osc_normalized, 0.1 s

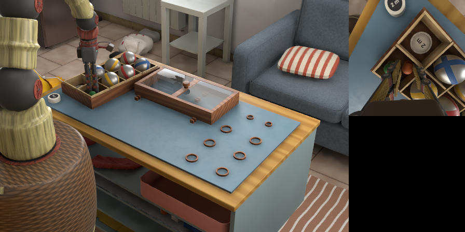R 562 262 63, 0 0 -100, 80 60 0, 32. Base. Camera -671 -1022 1045, 68 49 -54, 58 -81 0

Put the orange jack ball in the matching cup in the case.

[-0.004, -0.001, 0.028, 0.000, 0.000, 0.000, 0.52, 0.000, 0.000, 0.000]
